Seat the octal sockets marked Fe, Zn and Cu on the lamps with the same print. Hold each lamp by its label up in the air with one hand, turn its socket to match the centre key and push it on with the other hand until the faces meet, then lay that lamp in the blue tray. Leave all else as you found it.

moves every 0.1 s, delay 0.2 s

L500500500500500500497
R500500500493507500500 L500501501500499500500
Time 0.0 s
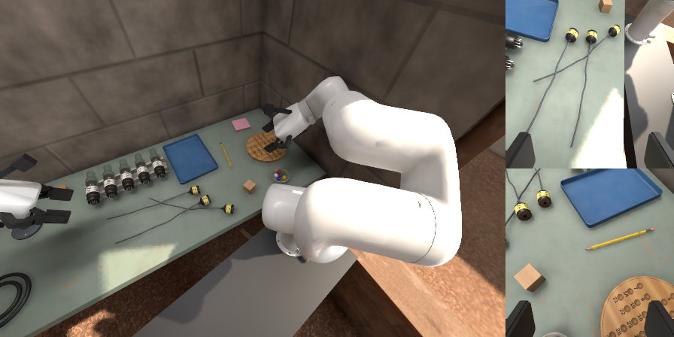C552 R510626375428570500496496600089e530561274 L388612304569568525557470424089e407551205

R500500500483517500500 L501502504500498501496
R500500500472527500500 L503504508499495501500
R500500500465534500500 L505505513499492502497
R500500500461538500500e483500506 L505507518499489503500
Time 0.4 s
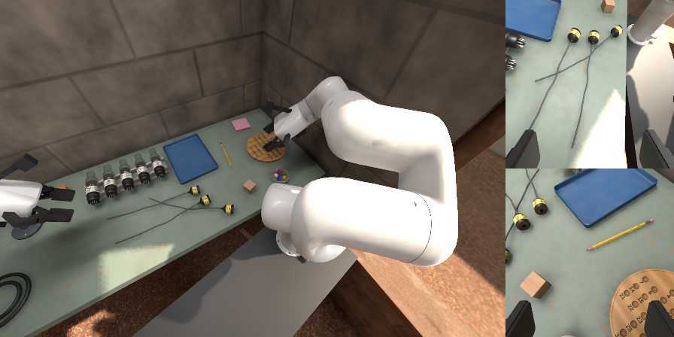C552 R510626375428570500511511599089e529561274 L388613305568569526559470425083e407551204

R500500500460539500500e482500506 L506509522499488504497
R500500500459539500500e483500507 L507510525498486504500
R500500500459540500500e485500507 L508511525498485504497
R500500500460539500500e485501506 L508510525499485504500
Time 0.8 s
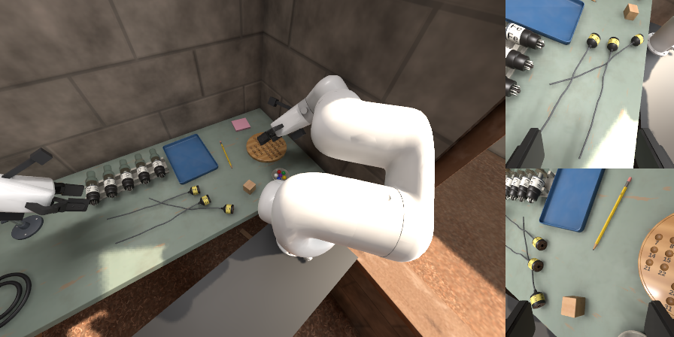C552 R510626375428570500550551570089e523561276 L389615311562571533569471433077e409551203

R500500500460539500495e485501506 L507511524499485504497
R497501499468531499500 L507511525498485505500
R493502497482518498491 L507511525498485505496
R485505493491509495500 L507511525498485505500
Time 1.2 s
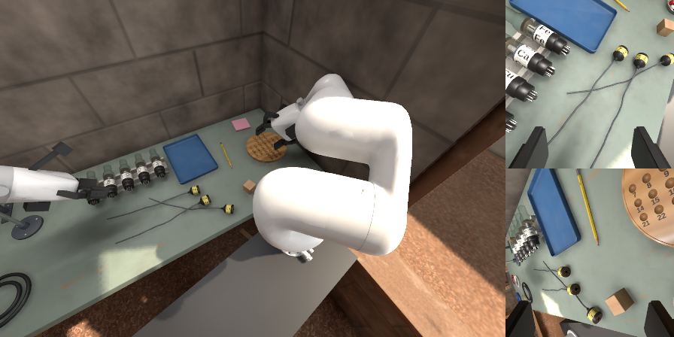C552 R510626375428570500569571490086e517561279 L393620322550576543583473451071e410551203

R477508490493509493495 L506511524499485505497
R469510486491511491500 L507511525499485504500
R467511484490512491496e482529471 L508512525498485504497
R466511485489512490500e484529474 L507511525498485504500
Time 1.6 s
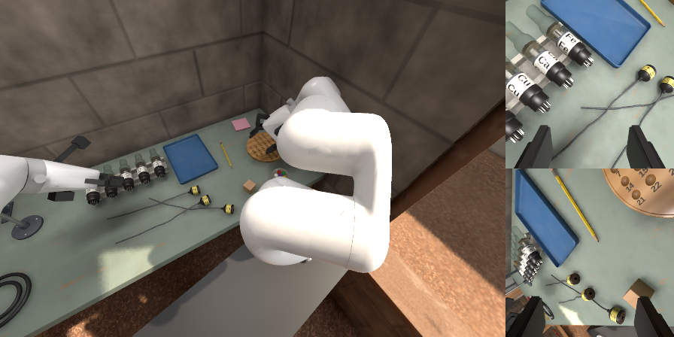C552 R505628373432574500570565471075e512566274 L395624331537579548592477467064e411551206

R466512484489513490495e488528477 L508511524499485505497
R466511484489513490500e492526479 L507510524499485505500
R466512484489513490495e494523482 L508511525498485505497
R465512484489512490500e496519486 L506510526499485505500
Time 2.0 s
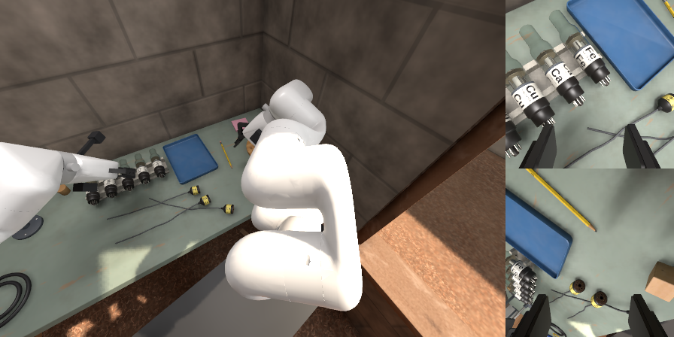C552 R492632367443582499571549450067e506577263 L397628340523582552597481487058e410551211

R465511484489513490496e496516490 L507511524499485504497
R466511484489513491500e496512493 L507510524499486504500
R465511484489513491495e495509496 L508510525498486504497
R466511483489512490500e494506499 L507510524498486504500
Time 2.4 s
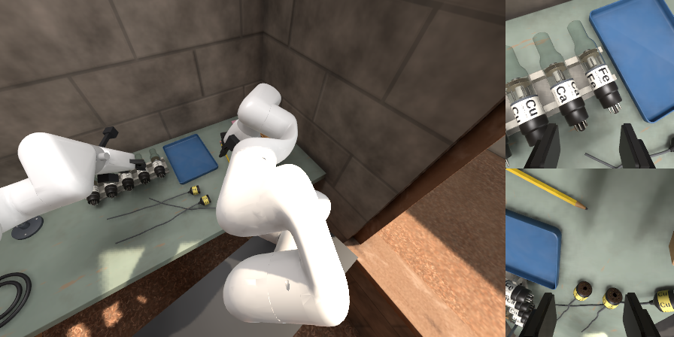C552 R478637361455589495566530431058e504585258 L400632350507584553599487508052e408553220

R465510484489513490496e493503502 L506511524499485504497
R466511484489513490500e492501505 L507511523499485504500
R465511484489513491500e490500507 L507511524498485504500
R466511484489512491500e489499509 L505509522498487504500
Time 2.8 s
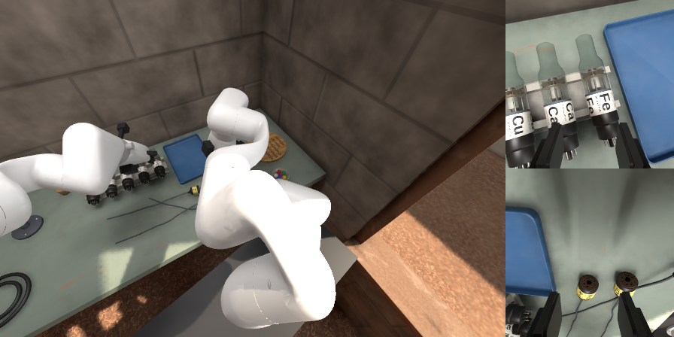C552 R462642353468594488553507416049e502588257 L403637361491586550595493529046e405555230

R468510485489512491500e488498510 L505508519499488504500
R474508487491510492500 L504506514499491503500
R482505491494507495497 L504503510500494502500
R490503495497503498500 L501501505500496501500
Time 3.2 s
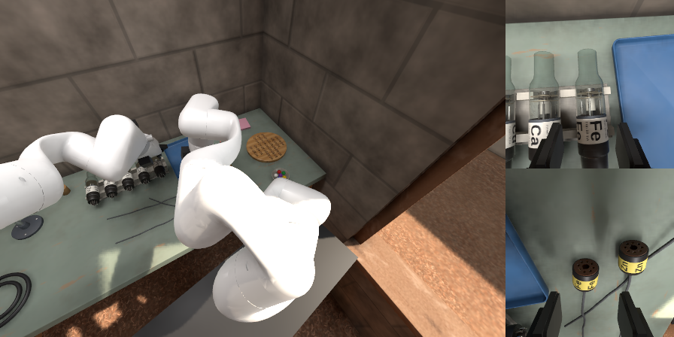C552 R449646347478595478538488408049e497588260 L406641369478586546589499546046e407560241

L501501502
R499500500
R500499500500500500500
hold
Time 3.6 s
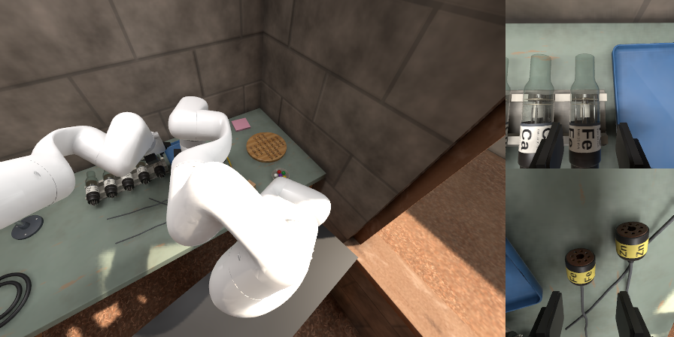C552 R445647345480595475533483407046e495587262 L406641371475586544587500550046e408562244

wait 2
R499504501 L499504499
R499510501 L498509499
R498518500 L497518499
R498522500e496507498 L497522499499500500500
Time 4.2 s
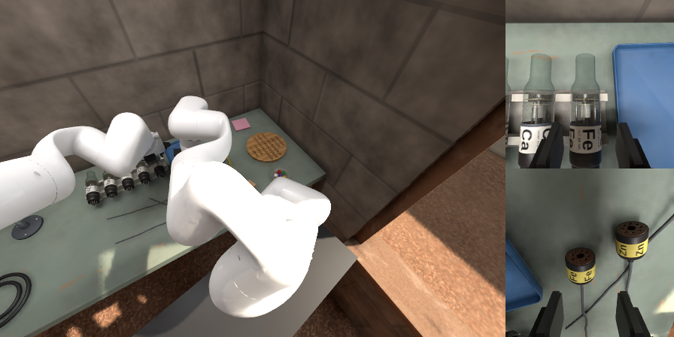C552 R445647345480595475533483407046e495587262 L406642371475586544587500550046e408562244

R499522500500501500500e495508498 L499522499
R500520500 L500519500
R500513500 L500515499
R500508500 L500508500
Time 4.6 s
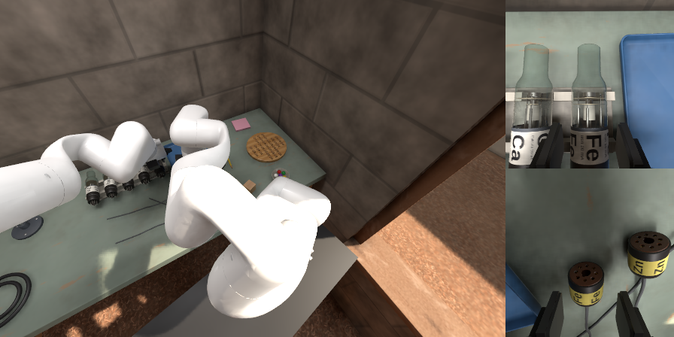C552 R445655346480595475533482407046e494589262 L405649371475586544587500550046e408564247

L499502500500499500500
hold
R500500500
R500500500500500500460 L499500500500500500460
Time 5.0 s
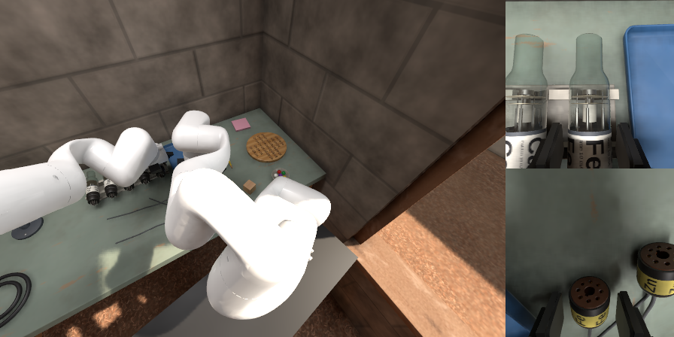C552 R445659345480595475532482407046e493590262 L405653371475586543587500550046e408564248

R500500500500500500460 L500500500500500500460
R500500500500500500460 L500500500500500500460
R500500500500500501469 L500500500500500500490
L500500500500500500490
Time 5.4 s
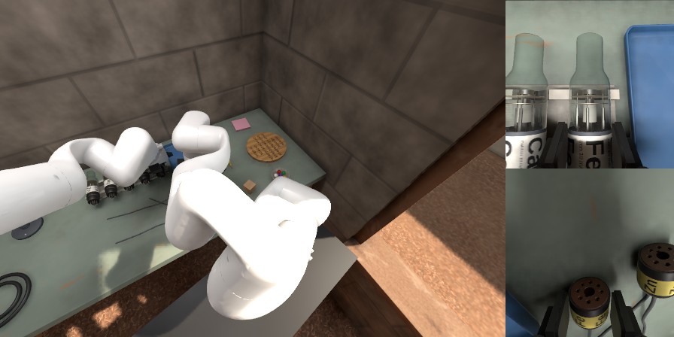C552 R445659345480595475532482407031e493590262 L405653371475587543586500550037e408565248

R500500500500500500500 L500500500500500500490
hold
hold
hold
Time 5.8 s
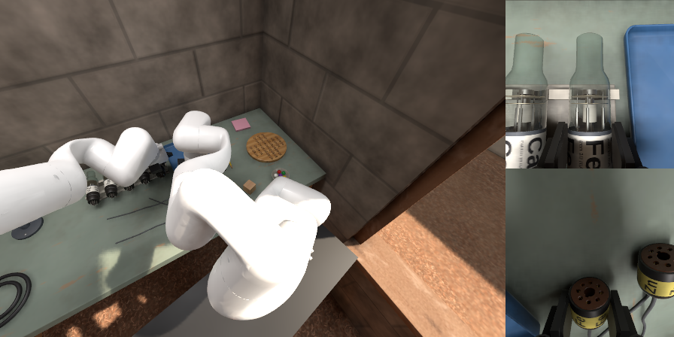C552 R445659345479595475532483407031e493590262 L405653371475587543586500550037e408565248

hold
R500493500 L500499500
R500486500500500501500 L500496500
R499475501501499504500e505495499 L500492500
R499471501501499507500e508495497 L500488501
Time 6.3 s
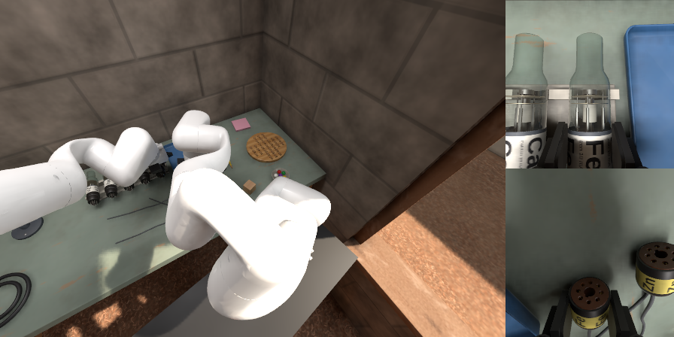C552 R445658345479595475532483407031e494590262 L405653371475587543587500550037e408565248

R499470503502498512500e511494495 L500485500501500499500
R500475504502498516500 L501482500501499498500
R499477507503497519500 L502479501501499497500
R499478509503497520500 L504478503501498496500
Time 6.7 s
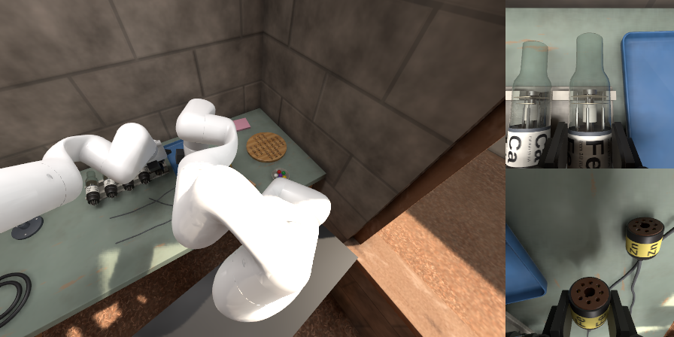C552 R444647346469592477536489407031e497588260 L405649371475586544586499550037e408564247

R499479510503497521500 L504478503502498494500
R500479510504498521500e509494499 L504476505502497493500
R500479509504498521500e507495500 L506477505502497492500
R500479509504497521500e507492502 L509479506502496492500
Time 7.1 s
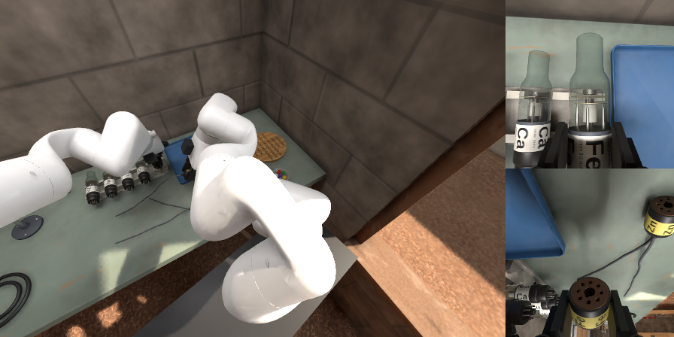C552 R444638350445581479541504409031e502584260 L406640372480587545585493553037e407562244

R500479509503497521500e507488506 L508478507503496491500
R500479509503497521500e506487508 L507478507503496491500
R500478509503498521500 L507479507503496491500
R501479510503498521500 L509478507503496491500
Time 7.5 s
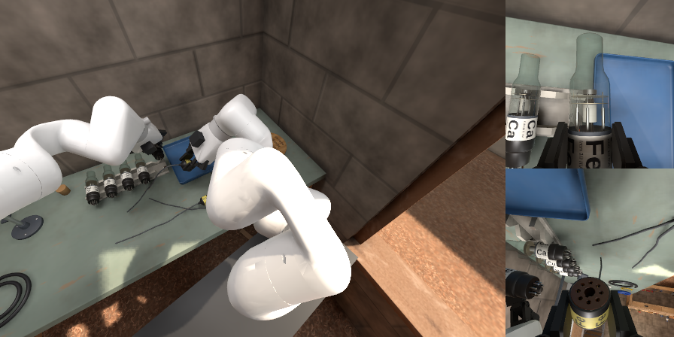C552 R444630353425564480541520411031e505581260 L410631374488588547580481557037e407561243

R500478509503497520500 L509478507503496491500
R500478510504497520500e504482518 L507479507503496491500
R500478510504497521500e504482520 L508479507503497491500
R501478509503497521500e505480524 L509479507503497491500
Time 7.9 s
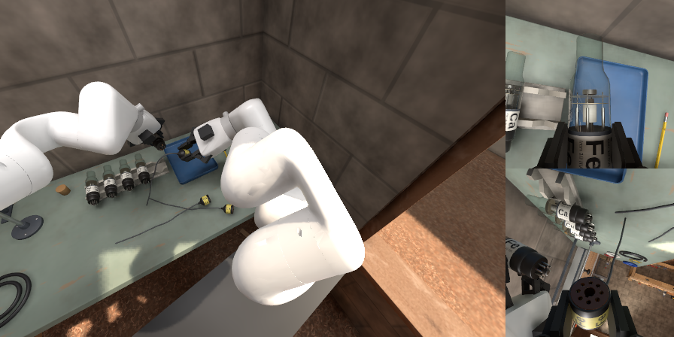C552 R444621357411541480536535414031e507574265 L413623377495587550574469560037e406561242

R501478509503497521500e507479527 L509478507503496491500
R501478509503497521500e508479530 L508479507503496491500
R501479510503497521500 L508479507503496491500
R501478510503497521500 L509479507503497491500
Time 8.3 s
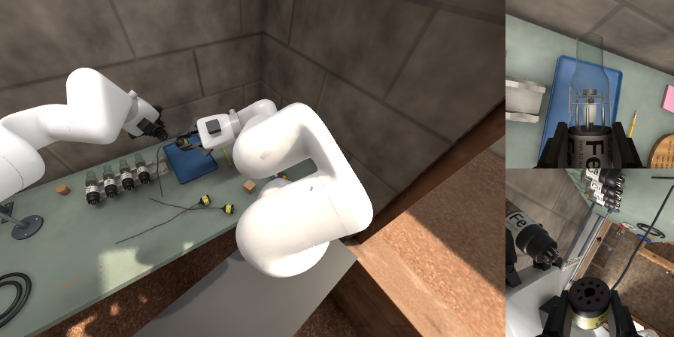C552 R444612361404516477528549417031e509567274 L416614380503585553566458562037e406561242

R501478509504497521500 L508478507503496491500
R502478509504498521500 L508478507503496491500
R502478509503497521500 L508478508503496491500
R502478509503497521500 L509479507503497491500
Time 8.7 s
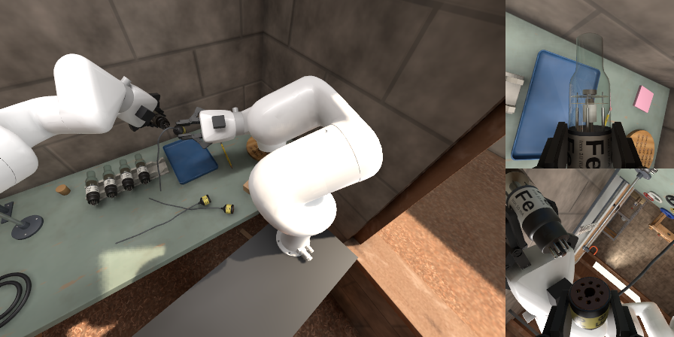C552 R445603364404489474515560421031e514558288 L419606382511582557557448564037e405561242

R502478509503497521500 L508478507503496491500
R502478508503497521500 L508478507503496491500
R502478509504497520500 L508478508503496491500
R502479509504497520500 L508480507503497491500
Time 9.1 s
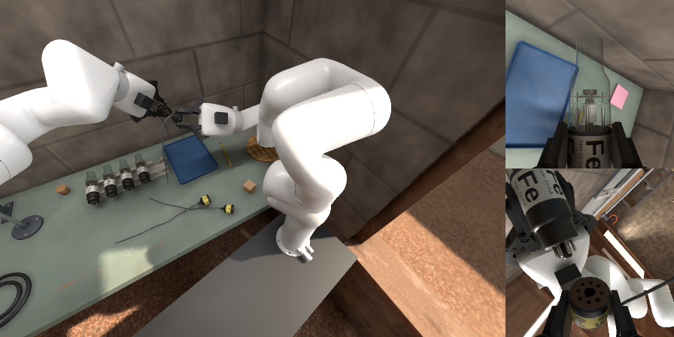C552 R445595368412464469500565424031e522553306 L423597385518577561547439564037e405562243

R502479509504497520500 L508478507503497491500
R503479509503497520500 L507477507503496491500
R503479509503497521500e526515551 L508480506503496492500
R502479509503497521500 L508483505502497493500
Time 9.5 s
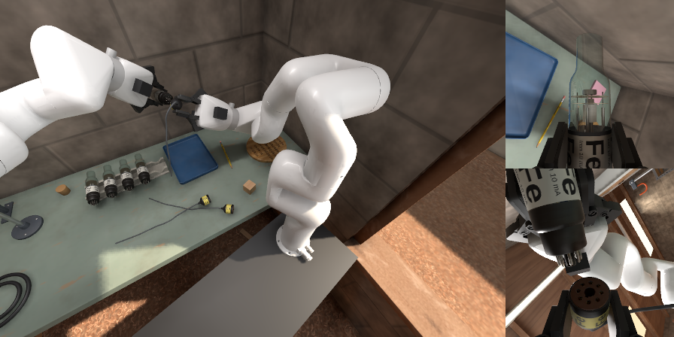C552 R446586371426443463484567427031e533553325 L426589388524572565535431564037e405562244

R503479509503497520500 L506486505502498494500
R502481507504497518500 L504488504502498495500
R502486506503498514500 L502492503
R502491505501499509500 L502494502501499498500
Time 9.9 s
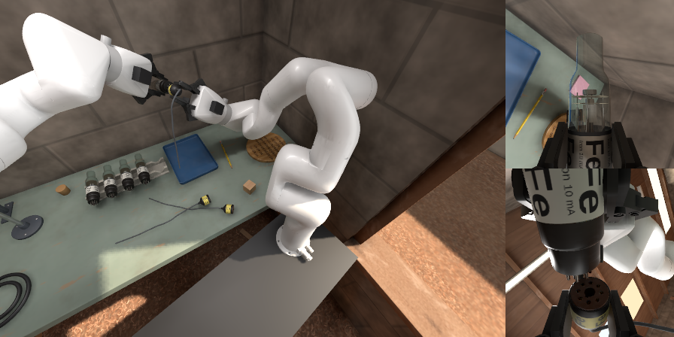C552 R447578375447427458469563429031e542560344 L428582390528568568526427563037e405563246

R501495502500499504500
hold
L500499500
hold
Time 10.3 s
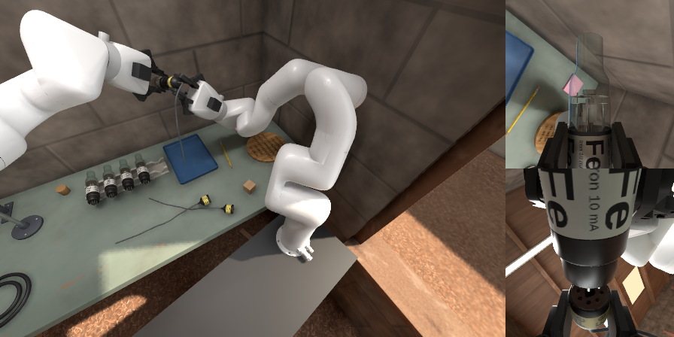C552 R448574376456422456463561430031e543564352 L429580391529567569523425563037e405563246

hold
hold
hold
R498502502500502499500 L500500500
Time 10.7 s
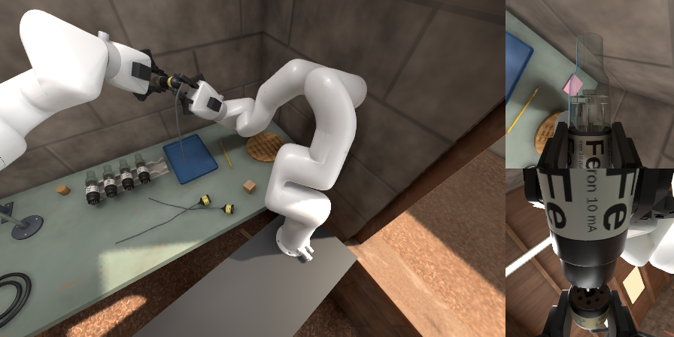C552 R448574376456422456463561430031e542564352 L429580391529567569523425562037e405563246

R496503504499503498500
R496503505
R496502504
R496502505500501500500 L501499500
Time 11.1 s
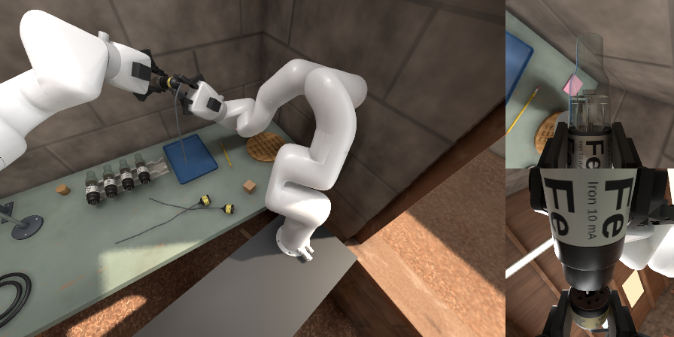C552 R447575377454422457462561430031e542564352 L429580391529567569523425562037e405563246

R495503505 L503499499
R495503506500501499500 L505498499500501499500
R494504506 L508496498
R494504508499502498500 L513494497500502499500
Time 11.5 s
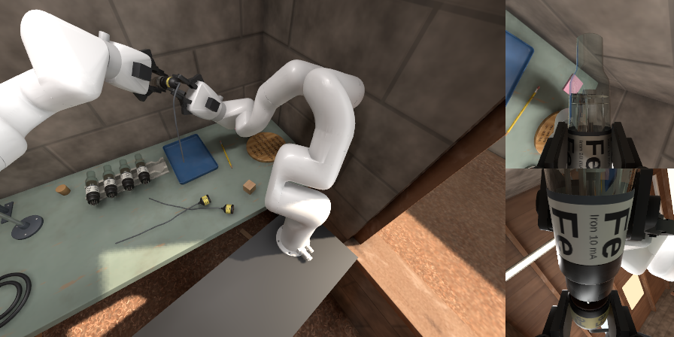C552 R445576379453422458461561431031e542565354 L429580391528567569523426563037e405563246

R495505509 L518492495501503499500
R495506510499503498500 L521490494
R495507511499503498500 L524488493501504498500
L525487493501505498500
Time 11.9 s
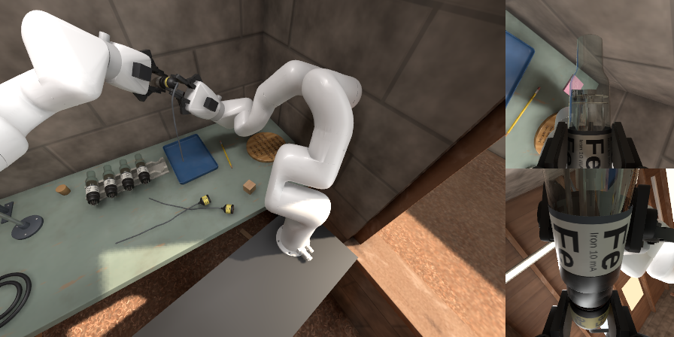C552 R443577380453423458462561431031e542566355 L429581391528567569523426563037e405564247

L521488493
R499503506499502498500 L516490494501503498500
R500502503499500499500 L509493495501502499500
R501500500499500500500 L503495497500501499500
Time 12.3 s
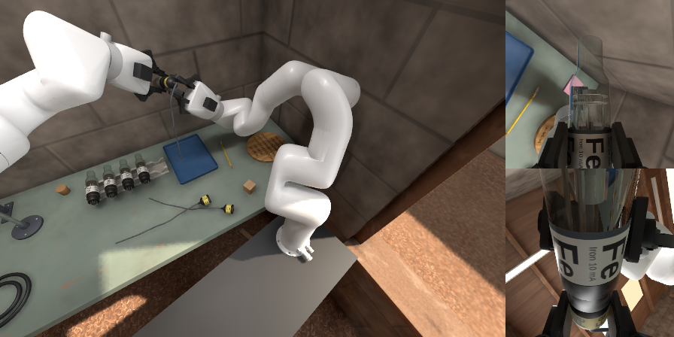C552 R443577381453423458461561431031e542567356 L429581391528567569523426563037e406564247

R501500499500499501500 L498498498500501500500
R501500499500499500500 L497499499
hold
R501500500 L497500500
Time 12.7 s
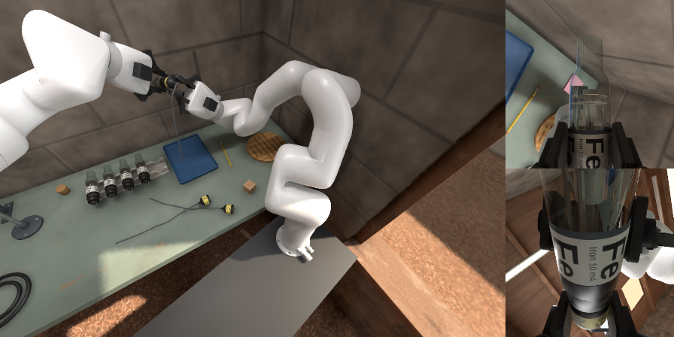C552 R443577381454422457461561431031e542567356 L429581391528567569523426563037e406564247

hold
hold
hold
R501500500500500500516
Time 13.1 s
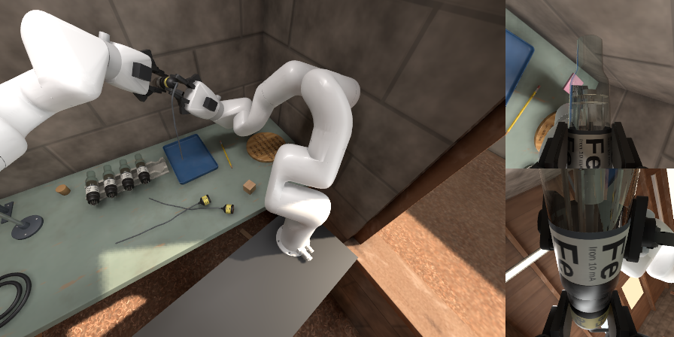C552 R443577381454422457462561431031e542567356 L429581391529567569523426563037e405563246

hold
hold
hold
hold
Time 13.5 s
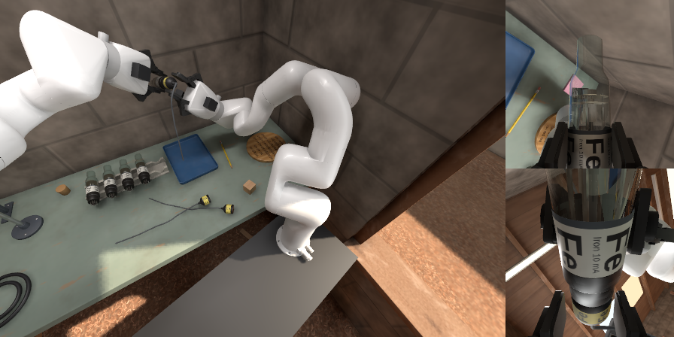C552 R443577381454422457462561431047e542567356 L428581391528567569523426563037e405563246

R502503501
R505508504
R511513506500501498500 L501504500500500501500
R516516504500502495500 L502510500499501503500
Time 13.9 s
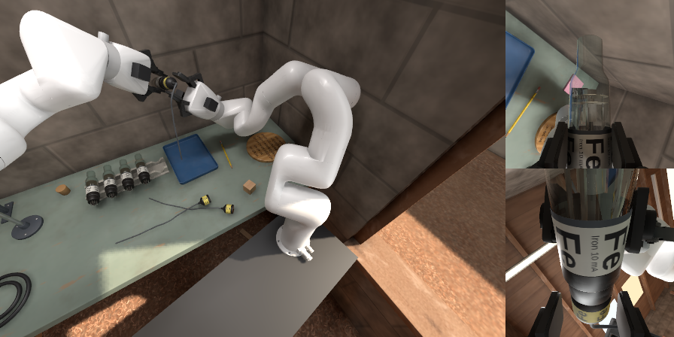C552 R444577381454422457462561431047e542567356 L429581391529567569524426563037e405563246

R520513497500504490500 L505522500499503507500
R522509492500506487500 L507533500498505512500
R522503485501507484500 L509545499498506515500
R521502483501507483500 L509548500498506517500
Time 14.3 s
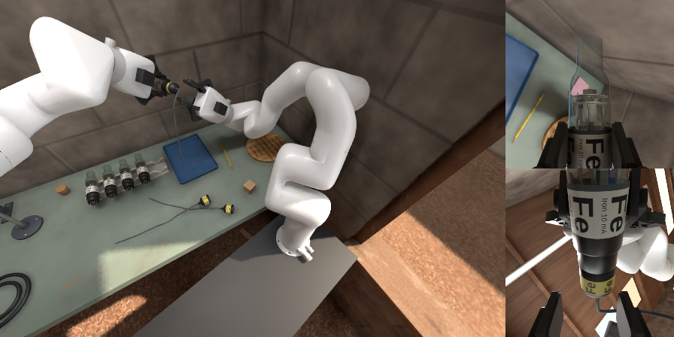C552 R451583381445427460465564432047e544565353 L430586391526569567530428563037e406564246

R521501483501507482500 L509551500498507518500
R521502483501508482500 L511550501498507518500
R521503484501508483500 L511550500498507518500
R518504485501507483500 L510550500498507518500
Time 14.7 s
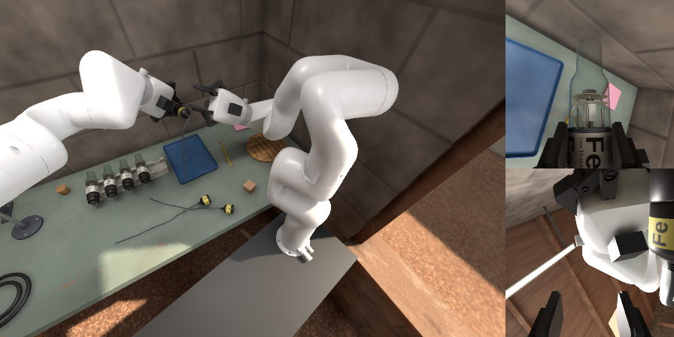C552 R459584375425443465475572436047e536553327 L433606391515576563551440561037e408565249

R515507491501507484500e460512450 L510550500498507518500
R510509494501508483500 L510550500497507518500
R506513498500507483500 L510549501498506517500
R505514500501507483500 L510549501498505516500
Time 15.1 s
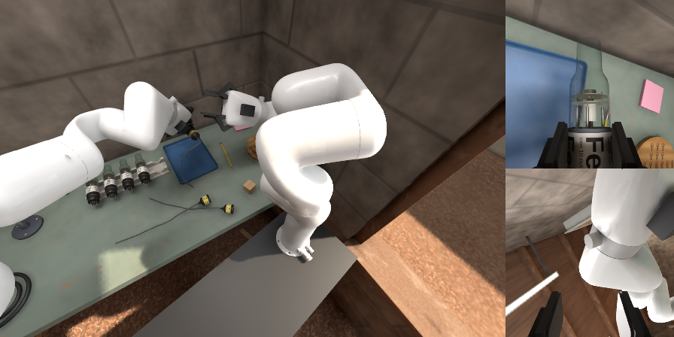C552 R466586370410464474486578439047e517554301 L438626391502580560570457556037e413568253

R503516502501507482500 L511548502499504512500
R503516502501508482500 L510545503499503507500
R502515501501508483500e475523475 L507537504
R503515501501507484500 L506529504500501501500
